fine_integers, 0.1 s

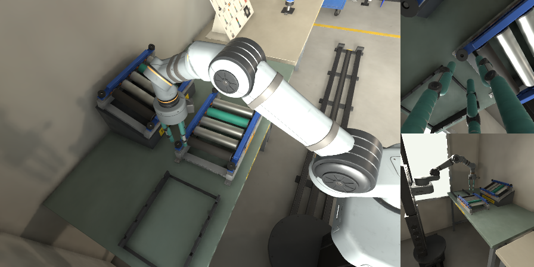R 674 20 143, 1 -1 -100, 6 -100 1, 47. Base. Camera 331 377 799, 34 -49 -80, -88 -46 -10
67395,2046,14322,31319,1005,115,4747,0,0,0

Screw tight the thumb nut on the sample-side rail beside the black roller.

63976,2143,18222,31373,1007,-75,7968,0,-21,1
